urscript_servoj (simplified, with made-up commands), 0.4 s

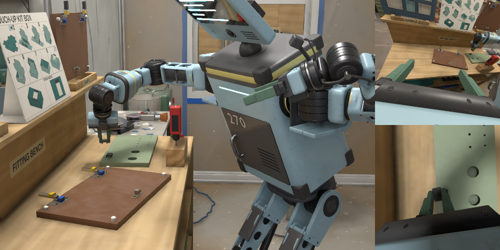R joints 110 78 -96 106 71 -99 140, 403 -532 87, -16 -37 -92, -93 37 1, 20. L joints 110 117 -56 135 146 -49 -34, 330 332 397, 61 -69 -39, -75 -66 -1, 110. Torso joints 428. Base. Camera 1000 1214 600, -47 -85 -24, -87 49 0
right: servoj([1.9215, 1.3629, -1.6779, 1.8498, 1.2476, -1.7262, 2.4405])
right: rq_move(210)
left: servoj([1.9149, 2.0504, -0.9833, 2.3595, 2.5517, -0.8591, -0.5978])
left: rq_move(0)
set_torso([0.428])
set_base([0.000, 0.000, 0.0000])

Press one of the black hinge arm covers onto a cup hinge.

right: servoj([1.9360, 1.1107, -1.6823, 1.7748, 1.2262, -1.7176, 2.3576])
right: rq_move(255)
left: servoj([1.9161, 2.0502, -0.9799, 2.3581, 2.5532, -0.8608, -0.5964])
set_base([0.000, 0.000, -0.0002])
